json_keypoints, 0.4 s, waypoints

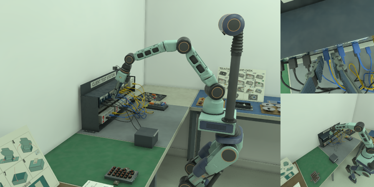R 676 139 1003, 39 1 -92, 2 -100 0, 24. Base. Camera -86 1823 1536, 31 -91 -27, -94 -33 2
{"arm": {"points": [628.5, 137.7, 1113.0, 675.2, 160.6, 1002.7, 675.9, 116.9, 1002.6]}, "base": [0.0, 0.0, 0.000]}

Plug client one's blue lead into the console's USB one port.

{"arm": {"points": [620.1, 137.6, 1125.3, 666.7, 160.5, 1014.9, 667.4, 116.8, 1014.9]}}
